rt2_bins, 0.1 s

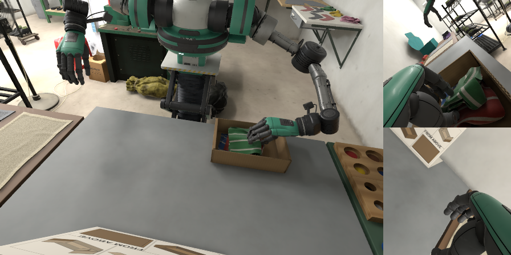R 441 -294 1013, 10 2 -99, 97 23 11, 61, tips 15 9 124, 21 84 125, 4 84 125, -12 85 121, -28 87 109. L 452 312 860, 1 -47 -88, -1 88 -47, 29, tips 15 -24 125, 21 -67 128, 4 -69 126, -14 -71 123, -28 -86 110. Base. Camera 1024 159 1357, -76 -10 -65, -17 98 5

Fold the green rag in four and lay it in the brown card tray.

0 128 128 128 128 128 128 94 128 128 128 128 128 128 128 128 128 128 128 128 128 128 128 127 130 128 130 128 128 106 128 127 128 128 127 128 128 128 128 129 130 128 128 128 128 128 128 128
